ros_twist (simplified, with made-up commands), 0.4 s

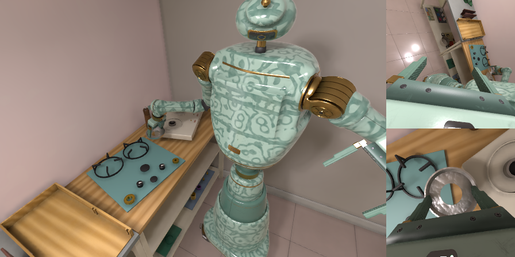R 169 -562 118, 6 -34 -94, -99 -14 -1, 96. L 260 369 463, 53 -52 -67, -31 -85 41, 110. Base. Camera 686 335 842, -56 -59 -58, -70 71 -6

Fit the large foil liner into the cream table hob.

right_twist: {linear: {x: -0.223, y: -0.072, z: 0.000}, angular: {x: 0.00, y: 0.00, z: -0.54}}
right_gripper: {position: 0.097}
left_twist: {linear: {x: 0.000, y: 0.000, z: 0.000}, angular: {x: 0.00, y: 0.00, z: 0.00}}
left_gripper: {position: 0.110}
cmd_vel: {linear: {x: 0.000, y: 0.000}, angular: {z: 0.000}}
